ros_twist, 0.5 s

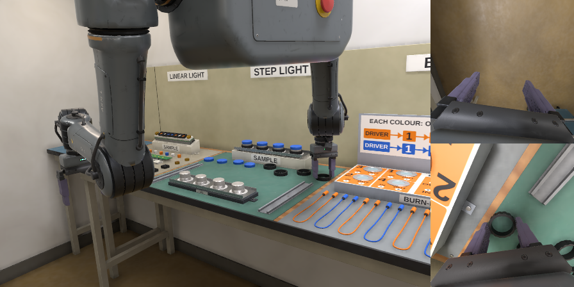R 307 -660 22, 0 0 -100, 57 82 0, 56. L 500 199 132, 0 0 -100, 0 100 0, 94. Base. Camera -436 466 450, 77 -61 -21, -63 -77 -6

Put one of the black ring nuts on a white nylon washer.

right_twist: {linear: {x: 0.026, y: 0.083, z: 0.107}, angular: {x: 0.00, y: 0.00, z: 0.45}}
right_gripper: {position: 0.051}
left_twist: {linear: {x: 0.000, y: 0.000, z: 0.000}, angular: {x: 0.00, y: 0.00, z: 0.00}}
left_gripper: {position: 0.094}
cmd_vel: {linear: {x: 0.000, y: 0.000}, angular: {z: 0.000}}
